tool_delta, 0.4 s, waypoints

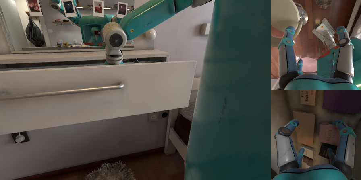R -90 209 512, -11 94 32, -46 24 -85, 112, tips 0 -63 123, 62 0 123, 0 62 123, -62 0 123. L -223 -132 75, 0 100 0, 51 0 86, 126, tips 0 73 123, 73 0 123, 0 -73 123, -73 0 123. Camera 263, 0 40 92, 100 0 0

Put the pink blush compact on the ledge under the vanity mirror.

R505508528500500499501t500500500i500500500m500500500r500500500 L500500500
